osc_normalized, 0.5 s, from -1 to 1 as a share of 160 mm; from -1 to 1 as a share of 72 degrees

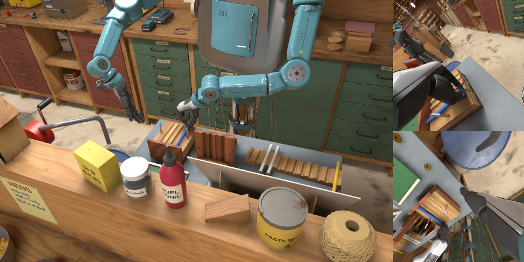R 476 -159 173, -35 89 -29, -6 -33 -94, 30, tips 55 104 74, 27 144 97, 4 153 102. L 385 -34 80, 0 0 -100, -26 97 0, 0, tips 15 -36 124, 16 -58 125, 7 -44 63. Base. Camera 1099 591 835, -59 -49 -64, -59 80 -6

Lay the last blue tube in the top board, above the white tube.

[0.000, 0.000, 0.000, 0.000, 0.000, 0.000, 0.38, 0.000, 0.000, 0.000, 0.000, 0.000, 0.000, 0.000, 0.000, 0.000, 0.000, 0.000, 0.000, 0.000, 0.000, 0.000, 0.92, -0.005, 0.077, 0.023, -0.013, -0.072, 0.024, 0.000, 0.000, 0.000, 0.000, 0.000, 0.000]
